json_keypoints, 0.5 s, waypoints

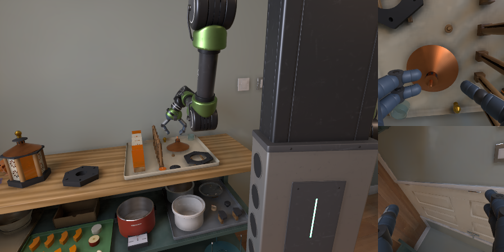R 476 -259 247, 84 -8 -54, 53 -5 84, 126, tips 0 -75 146, 12 74 147, -12 74 147. L 529 389 110, 4 3 -100, -8 100 3, 54, tips 0 36 133, 12 -35 134, -12 -35 134. Base. Camera -594 288 487, 96 1 -29, 0 -100 -3
{"right": {"points": [375.6, -248.9, 311.0, 437.5, -254.8, 185.0, 515.4, -262.7, 308.4], "thumb": [0.0, -74.9, 145.6], "index": [11.5, 73.7, 146.7], "middle": [-11.5, 73.7, 146.7]}, "left": {"points": [524.3, 385.4, 230.2, 525.8, 425.9, 111.4, 532.0, 352.5, 109.3], "thumb": [0.0, 35.9, 133.3], "index": [11.5, -34.9, 134.5], "middle": [-11.5, -34.9, 134.5]}, "base": [0.0, 0.0, 0.000]}

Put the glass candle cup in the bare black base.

{"right": {"points": [375.6, -249.3, 310.8, 437.6, -255.1, 184.9, 515.4, -263.0, 308.3], "index": [11.5, 73.6, 146.8], "middle": [-11.5, 73.6, 146.8]}, "left": {"points": [693.0, 300.6, 181.9, 718.6, 332.1, 63.1, 699.3, 260.6, 63.1], "thumb": [0.0, 35.8, 133.4], "index": [11.5, -35.4, 134.3], "middle": [-11.5, -35.4, 134.3]}, "base": [0.1, 0.0, 0.000]}
